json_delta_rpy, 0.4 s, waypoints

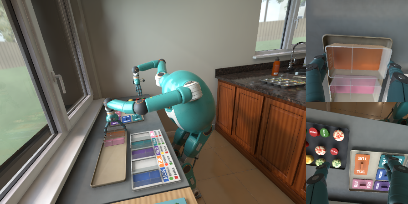R 248 -478 185, 0 0 -100, 0 100 0, 126, tips 0 -75 146, 12 74 147, -12 74 147. L 561 -68 36, -2 -1 -100, -98 20 2, 126, tips 0 79 143, 12 -72 146, -12 -71 146. Base. Camera 582 982 604, -29 -89 -34, -93 34 -9

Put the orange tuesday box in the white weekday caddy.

{"right": {"position": {"x": 0.1, "y": 0.0, "z": 0.0}}, "left": {"position": {"x": 0.0, "y": 0.0, "z": 10.3}, "rotation": {"roll": 0.2, "pitch": -0.4, "yaw": 0.0}, "grip": 0.94, "thumb": {"thumb_x": 0.0, "thumb_y": -12.4, "thumb_z": 4.5}, "index": {"index_x": 0.0, "index_y": 8.6, "index_z": 1.6}, "middle": {"middle_x": 0.0, "middle_y": 10.2, "middle_z": 1.9}}}
